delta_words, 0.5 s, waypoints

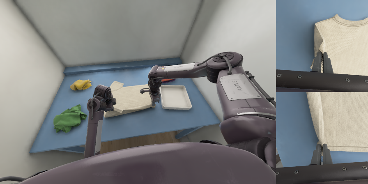R 119 643 355, 4 98 -21, -16 22 96, 4. L -184 593 295, -1 100 5, -16 -5 99, 3. Base. Camera 691, 0 81 59, 100 0 0

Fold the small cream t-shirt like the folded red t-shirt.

R left 2 away 20 tipnear 5 tipright 1 open 1 L left 10 away 60 tipnear 7 tipright 1 open 1 B500500500
